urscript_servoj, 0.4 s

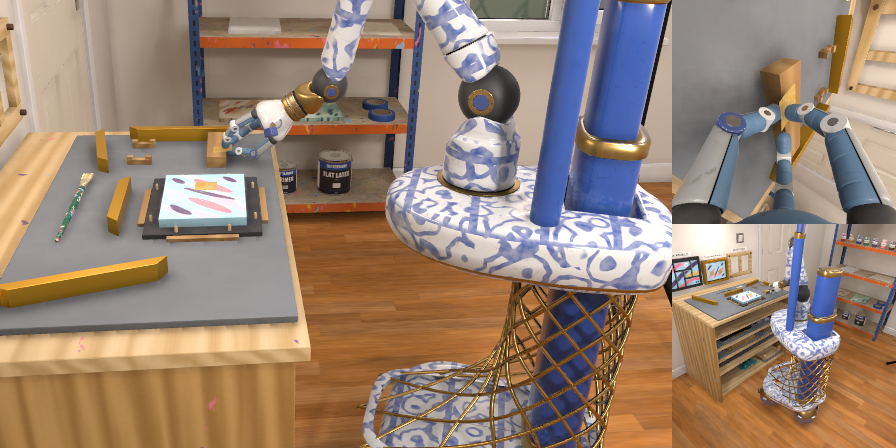R joints 14 32 -3 132 -36 -42 43, 585 -59 845, 81 15 -56, 57 -39 72, 19, tips 0 -10 147, 8 5 147, -28 16 147. Torso joints 460. Base. Camera 66 1368 1391, 18 -88 -43, -98 -21 3
servoj([0.2426, 0.5589, -0.0590, 2.2959, -0.6319, -0.7416, 0.7498])
rq_move(222)
set_thumb([0.000, -0.010, 0.147])
set_index([0.008, 0.005, 0.147])
set_middle([-0.028, 0.016, 0.147])
set_torso([0.460])
set_base([0.000, 0.000, 0.0000])

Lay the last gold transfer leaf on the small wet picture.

servoj([0.2485, 0.5129, -0.0518, 2.3077, -0.6524, -0.7113, 0.7738])
rq_move(226)
set_index([0.005, 0.003, 0.145])
set_middle([-0.027, 0.016, 0.147])
